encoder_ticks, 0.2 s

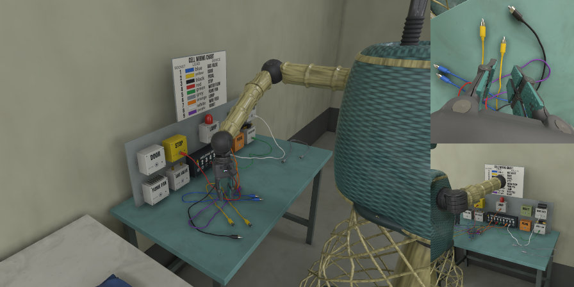R joints 94 8 64 104 -88 -61 -48, 562 189 119, -8 5 -100, 61 79 -1, 31. Torso joints 751. Base. Camera -26 971 775, 58 -71 -40, -79 -61 -3
3115,2133,2778,3230,1049,1351,1499,31,751,0,0,2048

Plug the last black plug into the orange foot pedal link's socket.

3109,2101,2785,3219,1063,1335,1324,31,752,0,0,2048
